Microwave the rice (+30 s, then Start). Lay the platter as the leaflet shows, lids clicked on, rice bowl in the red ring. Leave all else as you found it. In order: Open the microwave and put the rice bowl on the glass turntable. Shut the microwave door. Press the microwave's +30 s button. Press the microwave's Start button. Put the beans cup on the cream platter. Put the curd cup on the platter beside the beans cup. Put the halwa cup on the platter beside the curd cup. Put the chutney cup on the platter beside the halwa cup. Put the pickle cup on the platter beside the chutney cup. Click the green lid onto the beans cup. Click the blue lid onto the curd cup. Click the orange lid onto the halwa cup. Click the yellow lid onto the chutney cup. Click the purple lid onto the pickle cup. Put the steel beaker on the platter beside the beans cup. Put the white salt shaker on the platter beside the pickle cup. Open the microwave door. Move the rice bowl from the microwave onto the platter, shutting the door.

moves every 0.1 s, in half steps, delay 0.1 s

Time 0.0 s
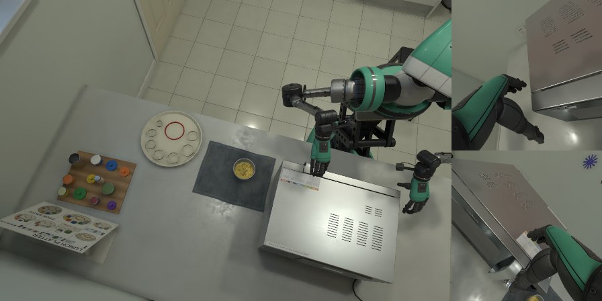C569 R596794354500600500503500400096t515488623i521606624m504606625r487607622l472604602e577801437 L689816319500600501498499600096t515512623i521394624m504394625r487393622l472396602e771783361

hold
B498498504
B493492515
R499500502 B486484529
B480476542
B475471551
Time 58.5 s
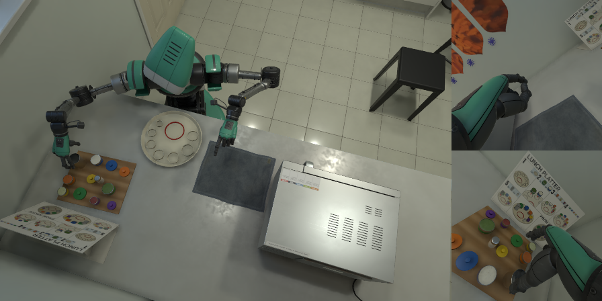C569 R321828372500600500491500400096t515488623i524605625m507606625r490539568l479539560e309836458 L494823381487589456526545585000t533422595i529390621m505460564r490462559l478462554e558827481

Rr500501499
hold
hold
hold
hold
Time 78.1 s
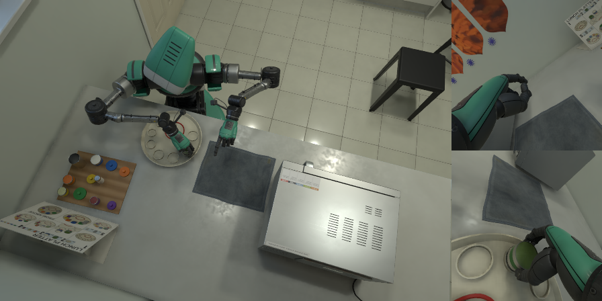C569 R446869400500600500571500430052t515514624i524581625m506581625r490543556l478541551e342818424 L494823381487589456526545585000t533422595i529390621m505460564r490462559l478462554e558827481

R499514502
R499508502
hold
hold
hold
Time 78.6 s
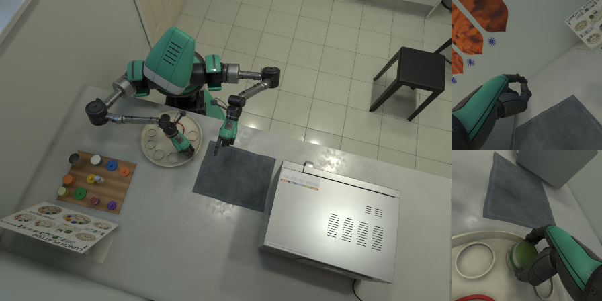C569 R446872400500600500571500430052t515514624i524581625m506581625r490543556l478541551e342819424 L494823381487589457526545585000t533422595i529390621m505460564r490462559l478462554e558827481

R499500502
R499504502
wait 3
Rt501513498i499492499m500493499
R500500500t500501500i500500501m500499500
Rt500499500i500501500m500501500
R499500502t500499500i500502500m500502500
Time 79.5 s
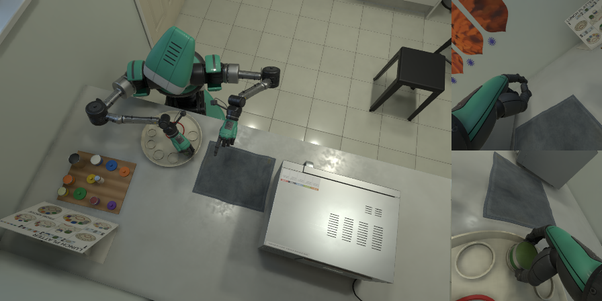C569 R446872400500600500571500430056t515512624i524583626m506582625r490543556l478541551e342820424 L494823381487589457526545585000t533422595i529390621m505460564r490462559l478462554e558827481

Rt500499500i500502500m500502500
R500492500t500498500i500503500m500503500
R498468499t500491500i500508500m500509500r500499504l500500502e500480506
R492442499t500487500i500511500m500512500l500499503
R469424496500496500500t500489500i500508500m500508500r500498507l501498506
R440424494500492500500t501495500i500503500r500500504
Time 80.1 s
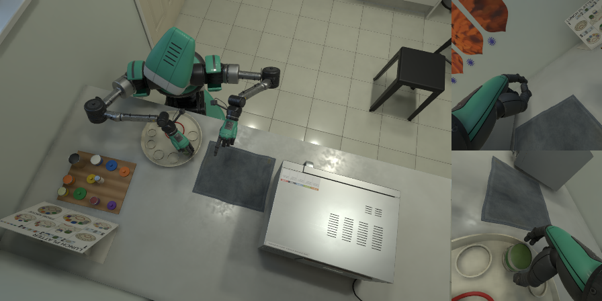C569 R445865400499600500572500430076t514502624i524593626m506593625r490542559l478541553e342817425 L494823381487589456526545585000t533422595i529390621m505460564r490462559l478462554e558827481

R412448489500488500500r500501503l500500503
R396478487500486500500r500500502l500500502e418526560
R387496486500484500500r500500502e417534568
R385500487500484500500l501499502e426536572
R385502487500484500500r500499501e435538573
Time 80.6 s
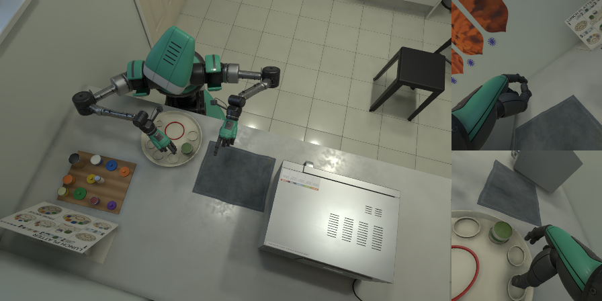C569 R421855396500600499579499439080t515499624i524594626m506595625r490542564l478539558e324820438 L494823381487589456526545585000t533422595i529390621m505460564r490462559l478462554e558827481

R386500485501484503500r500499501
R386500485501484503500
R386500485501484503500r500499501
R386500485499484502500
R386500485500484500500
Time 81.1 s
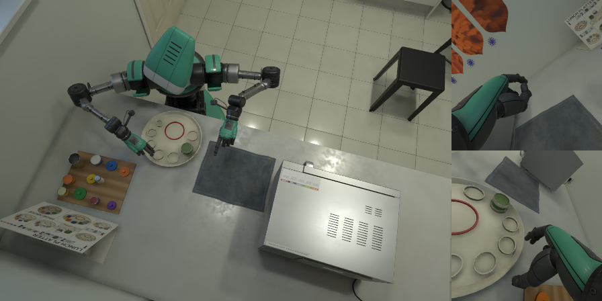C569 R391856392500600500587500451080t515499624i524594626m506595625r490540566l479539559e310829456 L494823381487589456526545585000t533422595i529390621m505460564r490462559l478462554e558827481

R385502487502486501500
R387500488501486503500
R387500486499484502500
R387500486499484502500
R387502488501484503500
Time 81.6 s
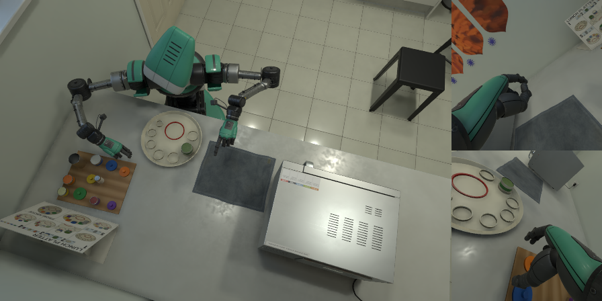C569 R362855388501600499593499464080t515499624i524594626m506595625r490540566l479539559e306833466 L494823381487589456526545585000t533422595i529390621m505460564r490462559l478462554e558827481

R387500488501484503500
R387500486501484503500
R392500485499486502500
R410500488501488503500e504492480
R434500493501490503500e505490481
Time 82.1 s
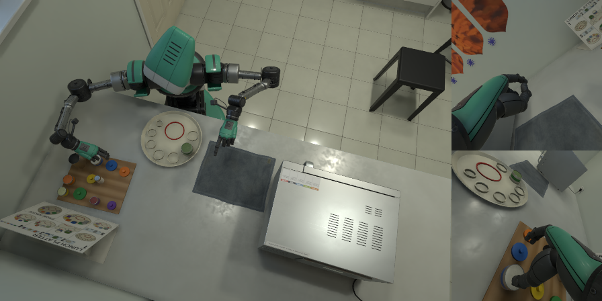C569 R334856383501600499597499477080t515499624i524594626m506595625r490540566l479539559e306834465 L494823381487589456526545585000t533422595i529390621m505460564r490462559l478462554e558827481

R465498495e503492488
hold
hold
hold
R500514500t500503500i500499500m500497500
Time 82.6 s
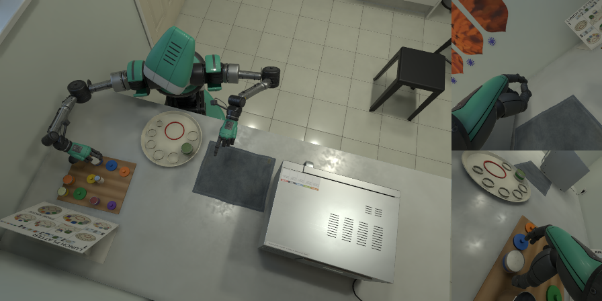C569 R327856382500600500598500480080t515499624i524594626m506595625r490540566l479539559e307832463 L494823381487589456526545585000t533422595i529390621m505460564r490462559l478462554e558827481

R499532497t500509500i500493500m500491500
R499546497t500513500i500490500m500488500
R499550497t500512500i500490500m500488500
R501546498t500511500i500490500m500488500
R500538500t500509500i500489500m500493500
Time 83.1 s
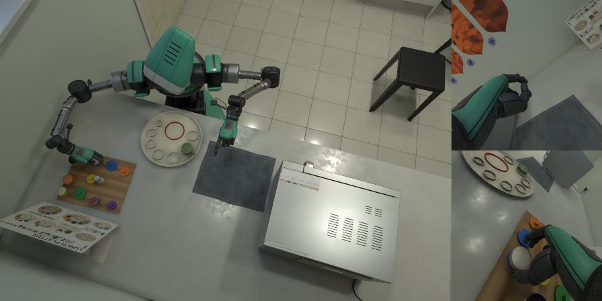C569 R327865382500600500598500480056t515512624i524584626m506582625r490540566l479539559e306834464 L494823381487589457526545585000t533422595i529390621m505460564r490462559l478462554e558827481

R500526500t500503500i500494500m501500500
R499518502t500499500i500499500m500499500
Rt501509499i499496499m500494499r500500499
Rt502519497i499491498m500489497r500500497l501501498
Rt502526495i498487498m500486497
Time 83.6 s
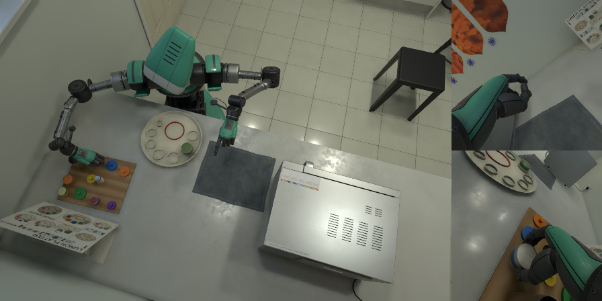C569 R327870382500600500598500480050t515514624i524579626m506579625r490540566l479539559e306835465 L494823381487589456526545585000t533422595i529390621m505460564r490462559l478462554e558827481

Rr500500497l501500497
Rt502527494i499486498m500486496r500500497l500500498
R500496500l500500498
R502472501r500500497l500500498
R511444500m499486497l500501498
